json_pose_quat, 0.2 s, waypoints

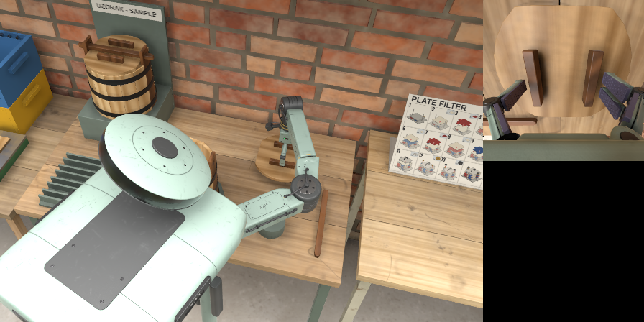R 824 21 67, 0 0 -100, 94 34 0, 120. Base. Camera -328 -484 1423, 56 34 -75, 55 -84 3
{"arm": {"position": [0.824, 0.021, 0.067], "rotation": [0.001, 0.574, 0.819, 0.000], "gripper": 0.120}, "base": [0.000, 0.000, 0.000]}

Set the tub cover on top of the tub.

{"arm": {"position": [0.824, 0.021, 0.052], "rotation": [0.002, 0.574, 0.819, 0.001]}}
